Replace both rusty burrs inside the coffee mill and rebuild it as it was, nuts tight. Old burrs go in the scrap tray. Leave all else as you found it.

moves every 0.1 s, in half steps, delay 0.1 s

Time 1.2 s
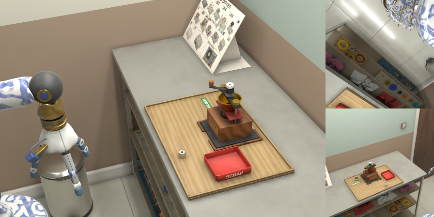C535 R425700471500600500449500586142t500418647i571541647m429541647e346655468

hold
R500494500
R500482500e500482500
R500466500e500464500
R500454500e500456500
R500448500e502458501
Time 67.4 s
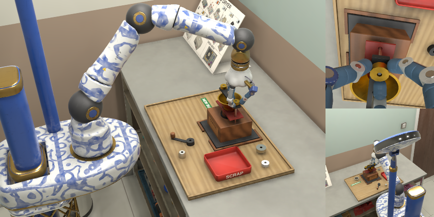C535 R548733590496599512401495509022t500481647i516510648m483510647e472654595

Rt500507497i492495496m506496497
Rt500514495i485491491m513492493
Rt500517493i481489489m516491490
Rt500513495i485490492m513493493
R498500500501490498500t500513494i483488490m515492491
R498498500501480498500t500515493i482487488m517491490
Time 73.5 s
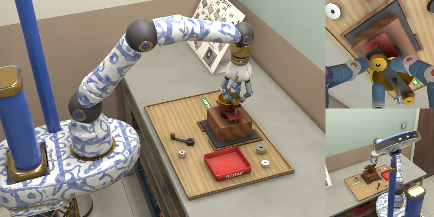C535 R548728591497599512447488584033t500476647i521512646m479511646e474650560

R500500500498608515500m500501500
R500500500498606515500
R500498500495606514500
R500498500495608514500
R500500500495608514500
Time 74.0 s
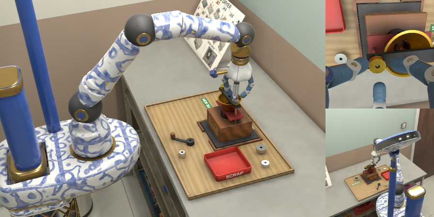C535 R548728591497599512546491588033t500475647i521512646m479512646e473649566

R500500498497606513500
R500500500497608513500
R498500500495608514500
R500500500495608514500
R500498500497606513500
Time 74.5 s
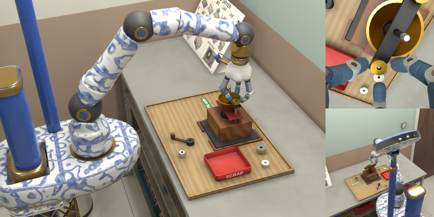C535 R548728591497599511600503506033t500475647i521512646m479512646e472648571

R500498500497608513500
R500500500497608513500
R500500500495608514500
R500500498495608514500
R500500500497608513500
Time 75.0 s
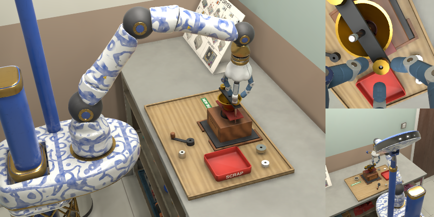C535 R548728590497599511555511417033t500475647i521512646m479512646e471648577

R500500500497606513500
R500500500497606513500
R500500500495608514500
R500498500495608514500
R500500500495608514500
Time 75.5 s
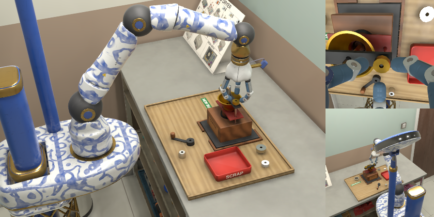C535 R548728591496599512457509410033t500475647i521512646m479512646e471649582

R498502500497608513500
R500506500497606513500
R500514498495602514500
R500522500495594512500
R500520500498570509500
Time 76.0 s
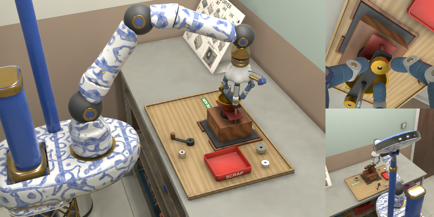C535 R548731590496599512401498486033t500475647i521512646m479512646e471650587

R500514500500544506500e503516543
R500508500499522502500e501516543
Re499506519
hold
hold
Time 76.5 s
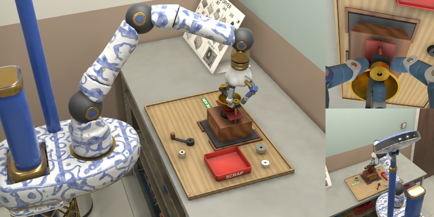C535 R548733590496599512400496507033t500475647i521512646m479512646e472653593

Rt500503500i498499500m502499500
Rt500505500i496498500m504498500
Rt500505500
Rt500505500i496498500m504498500
Rt500505500i496498500m504498500
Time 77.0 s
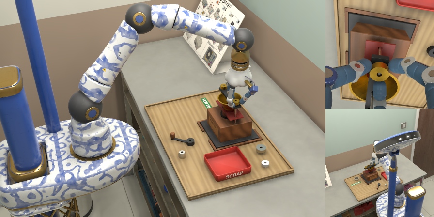C535 R548733591496599512400496507025t500480647i518511646m482510646e472653593

Rt500500499i496498500
Ri499499500m504498500
Rt500506498i496497498m504498498
Rt500511496i491495495m509495495
Rt500514495i486492493m512493493
R500498500500498500500m512492493
R500498498500484498500i487492493
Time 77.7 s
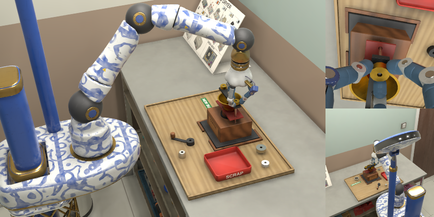C535 R548733591496599512400496507019t500482647i515509646m485509646e472653593

R500498498501466496500
R498498499502438491500i488492493
R498498499503412489500
R500498500505396488500
R500498500505390486500
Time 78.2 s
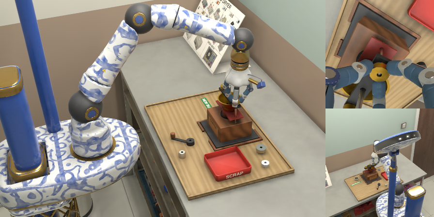C535 R548733590497599512412502453019t500482647i514510646m484508646e472651589

R500498500505388486500i490491494m513494493
R498498500503388487500
R498498500505390486500
R498498500505388486500
R500498500505388486500
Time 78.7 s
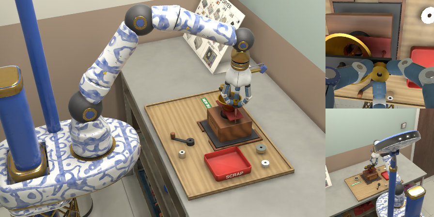C535 R548733590496599512499511401019t500482647i515509646m485508645e472650583

R500498500505388486500
R500498500505390486500
R500498500505390486500i488491493m511494495
R500498500505388486500
R500500500505388486500
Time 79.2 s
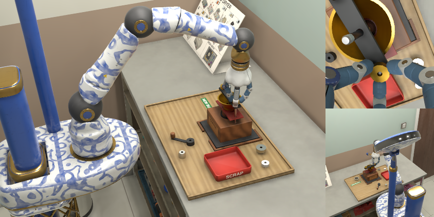C535 R548733590496599511587509452019t500482647i516509646m486508645e473649578

R498500500505390486500
R498498500505390486500
R499500502505388486500
R500500502505388486500
R500500500505390486500
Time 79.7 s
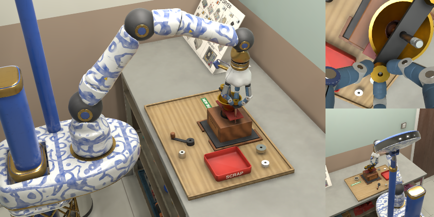C535 R548733590497599511585497553019t500483647i516509646m485509645e473649572

R498500500505388486500
R499500502505388486500
R499500502505388486500
R499500502505390486500
R499500502503390487500i488490493m513494494
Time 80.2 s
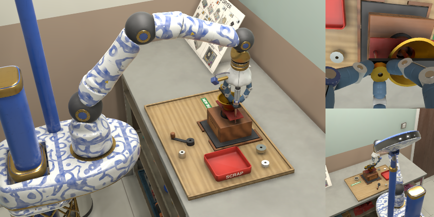C535 R548733590497599512494488599019t500483647i515509646m484509646e474650566

R498500500505388486500
R498500500505388486500
R498500500505390486500
R499500502505390486500
R498500500505394486500
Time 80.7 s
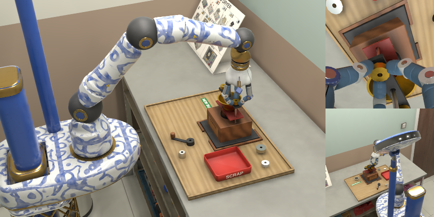C535 R548733590497599512410492542019t500483647i515509646m484509646e475651560

R498500500503402487500
R498502500502426491500
R498502500503452495500e511518464
R498500500501476498500
hold
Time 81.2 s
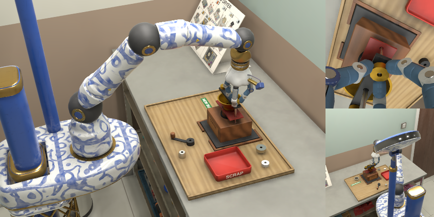C535 R548733591497599511403500474019t500483647i515508646m485509646e477654553

Ri489492494m514494493
hold
Rt500509496i492494496m510495495
Rt500503499i497498499m504498499e503506489
R500498500t500499500i501500500m499500500
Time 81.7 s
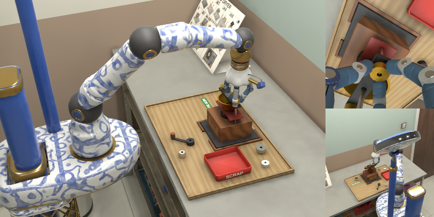C535 R548733591497599511404500473020t500482647i516509646m485508646e477654553

R500496500502506501500t500499500i501500500m499501500
R498492500500516502500t500498500i502501500m499501500e500502492
R500484500499538504500m498501500
R500480500498564509500t500494499i504503500m495503500
R500482500497586511500t500495499
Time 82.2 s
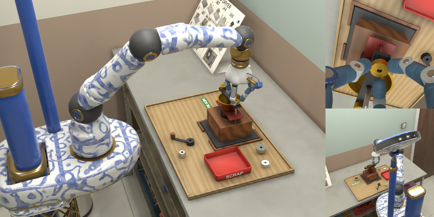C535 R548730591497599512400496502026t500478647i518510646m482510647e476654553

R500486500495602514500
R500492500495608514500t500499500
R500496500497608513500
R500500500497608513500
R500500500496608516500
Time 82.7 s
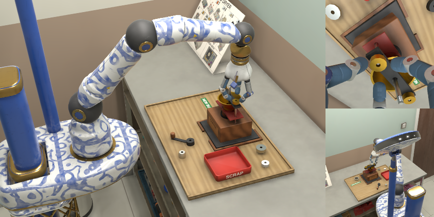C535 R548728590497599512449488585034t500475647i521512646m478512647e474651559

R500500500496608516500
R500500500495608514500
R500498500497608513500
R500498500497608513500
R500500500495608514500
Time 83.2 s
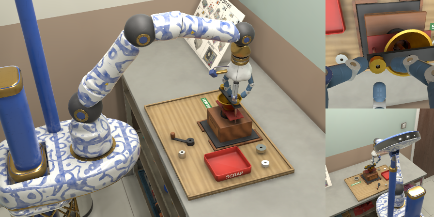C535 R548728591497599512548491587034t500475647i522512646m478512647e473649565

R500500500495608514500
R500500500495610514500
R500500498497608513500
R500498500497608513500
R500498500498608515500
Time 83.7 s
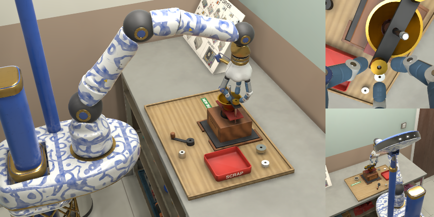C535 R548728590497599512600503503034t500475647i522512646m478512647e472648571

R500500500496608516500
R500500500495608514500
R500500500495608514500
R498500500497608513500
R500500500497610513500
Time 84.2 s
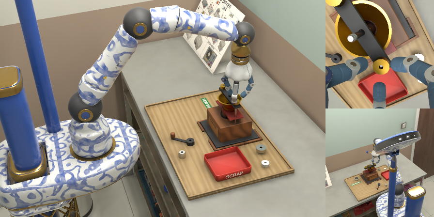C535 R548728591496599512552512416034t500475647i522512646m478512647e472648576

R500498500495610514500
R500500500495608514500
R500500500495608514500
R500502498495608514500
R500504500495606514500
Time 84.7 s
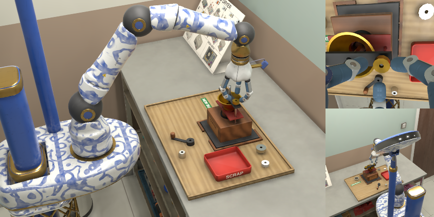C535 R548728590496599512452509413034t500475647i522512646m478512647e471649581

R500514500497602511500
R500520500497594511500
R498520500498570509500
R500516500497546505500
R500508498499524502500
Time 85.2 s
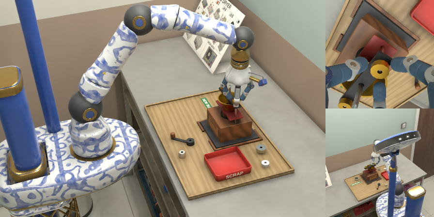C535 R548732590497599512405501469034t500475647i522512646m478512647e472650586

hold
hold
hold
Rt500505500i496498500m505498500
hold
Rt500505500m505497500
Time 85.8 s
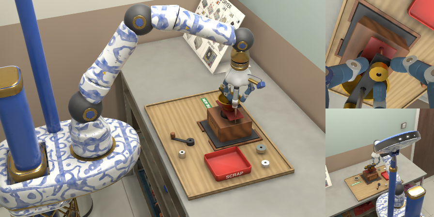C535 R548733590497599512404500472028t500478647i519511646m481511647e472650586

Rt500505500i496498500m505497500
Rt500505500i496498500m505497500
Rt500501500m503498500
Rt500502499i499500500m502498499
R500500500t500506497i495497497m507495496
Rt500511495i490494494m513493493
Rt500513494i487492492m515491491
R500500500500490500500
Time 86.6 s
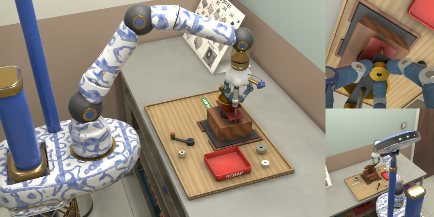C535 R548733590497599512404500472019t500482646i515509646m485509647e472650586

R500500500501476498500t500510496i490494495m512492493
R500500500502450493500t500508497i492495497m510494495
R500498500501422489500
R500500500503402487500t500509496i491494496m511494494
R500500500505392486500t500510496i490493495m513493494
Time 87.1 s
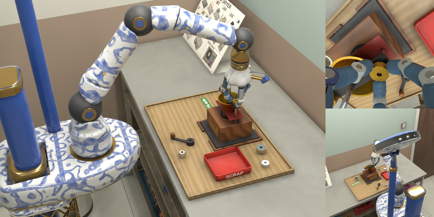C535 R548733590497599512435507424019t500482647i515509646m485508647e472650583

R500500500505388486500t500511495i488492494m514492493
R500500500503388487500t500512494i488492493
R500500502505388486500
R500500502505388486500
R500500500505388486500t500511495
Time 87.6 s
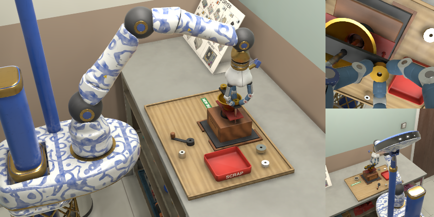C535 R548733590496599511536512407019t500482647i515509646m485508646e472649577

R499500502505388486500
R499500502505388486500
R499500502505388486500
R499500502505386486500
R499500502505386486500
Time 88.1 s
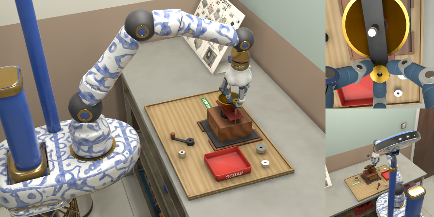C535 R548733590497599511599505488019t500483646i515509646m485508646e473649572

R498500500505388486500
R498500500507388486500
R499500502505388486500
R499500502505386486500
R499500502505386486500i488490492m515493492e507506469
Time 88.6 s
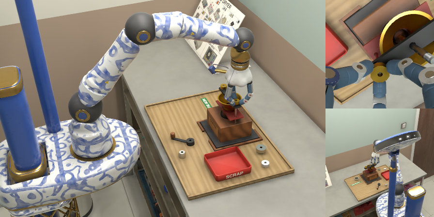C535 R548733591497599511557492582019t500483646i515509646m485508647e474650567

R498500500505388486500
R498500500505388486500
R499500502505386486500
R499500502505386486500
R498500500505388486500
